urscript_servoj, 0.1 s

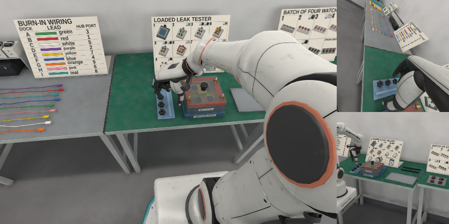R joints 3 -7 128 29 52 -96, 491 100 121, -1 -1 -100, 61 79 -1, 54, tips 21 13 177, 21 116 178, 8 62 105, -14 57 94, -30 55 85. Torso joints 416. Base. Head -6 54. Camera 13 149 673, 59 -6 -81, -10 -99 0
servoj([0.0444, -0.1215, 2.2341, 0.5129, 0.9125, -1.6795])
rq_move(153)
set_thumb([0.021, 0.013, 0.177])
set_index([0.021, 0.116, 0.178])
set_middle([0.008, 0.062, 0.105])
set_ring([-0.014, 0.057, 0.094])
set_little([-0.030, 0.055, 0.085])
set_torso([0.416])
set_base([0.000, 0.000, 0.0000])
set_head([-0.1045, 0.9410])

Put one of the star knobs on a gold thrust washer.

servoj([0.0106, -0.0323, 2.2428, 0.6140, 0.8951, -1.8514])
rq_move(179)
set_thumb([0.021, 0.023, 0.177])
set_index([0.021, 0.104, 0.178])
set_little([-0.030, 0.055, 0.084])
set_base([0.000, 0.000, -0.0001])
set_head([-0.1060, 0.9408])
